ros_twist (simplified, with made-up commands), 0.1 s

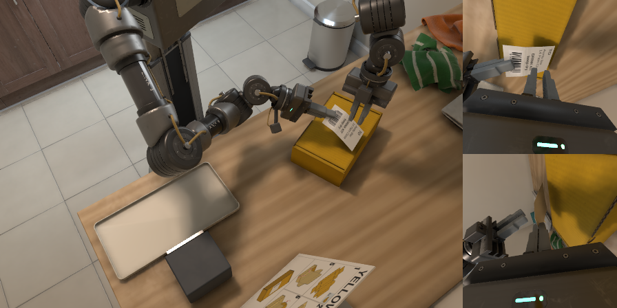R 564 -21 1008, 86 42 -29, -31 -2 -95, 0. L 631 -10 1033, 1 -21 -98, 100 6 0, 13. Base. Camera 789 -677 1825, -37 41 -83, 79 61 -5

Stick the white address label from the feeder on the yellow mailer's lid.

right_twist: {linear: {x: -0.018, y: 0.011, z: -0.086}, angular: {x: 0.00, y: 0.00, z: 0.00}}
right_gripper: {position: 0.002}
left_twist: {linear: {x: -0.005, y: -0.008, z: -0.100}, angular: {x: 0.00, y: 0.00, z: 0.00}}
left_gripper: {position: 0.013}
cmd_vel: {linear: {x: 0.000, y: 0.000}, angular: {z: 0.00}}
